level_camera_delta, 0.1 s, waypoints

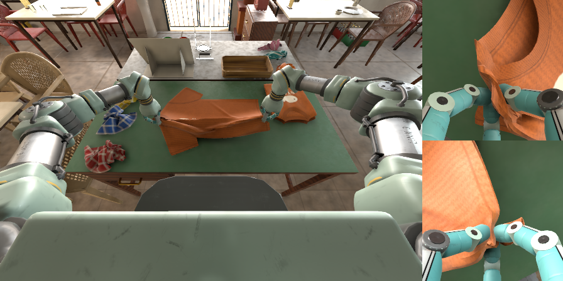R 287 570 489, 3 100 3, 40 2 -91, 3, tips 0 -11 144, 8 4 144, -8 4 143. L -292 591 483, -3 100 2, 29 -1 96, 1, tips 0 12 144, 4 -5 141, -6 -5 141. Base. Head 0 58. Camera 1513, 0 85 53, 100 0 0

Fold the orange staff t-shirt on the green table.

R502456487504516503523t500524484i470483473m530483473 L499444493502494498521t500477485i475517477m523515480 B500500500 E499499
